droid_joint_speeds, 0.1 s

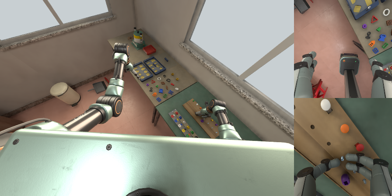R joints 5 26 62 28 -70 80, 409 -456 10, 0 0 -100, -5 -100 0, 11, tips 0 -15 129, 12 14 130, -12 13 130. L joints 38 -9 70 -8 -108 93, 598 165 262, 0 0 -100, 0 -100 0, 126, tips 0 75 145, 12 -74 147, -12 -74 147. Torso joints 890. Base. Camera 118 2 853, 47 2 -88, 5 -100 0

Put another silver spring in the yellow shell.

[0.00, 0.00, 0.00, 0.00, 0.00, 0.00, 0.97, 0.000, 0.029, -0.004, 0.000, -0.030, -0.004, 0.000, -0.021, 0.000, 0.00, 0.00, 0.00, 0.00, 0.00, 0.00, 0.00, 0.000, 0.000, 0.000, 0.000, 0.000, 0.000, 0.000, 0.000, 0.000, 0.000, 0.000, 0.000, 0.00]
